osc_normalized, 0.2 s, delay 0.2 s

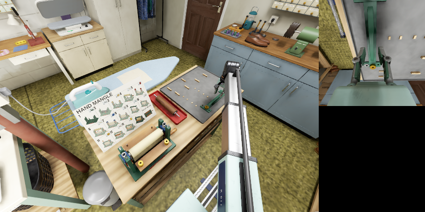R 795 482 87, 0 0 -100, -2 100 0, 35. Base. Head 50 50. Camera 4 229 778, 41 49 -77, 77 -64 0

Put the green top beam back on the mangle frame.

[0.000, 0.000, -0.123, 0.000, 0.000, 0.000, 0.28, 0.000, 0.000, 0.000, 0.000, 0.000]
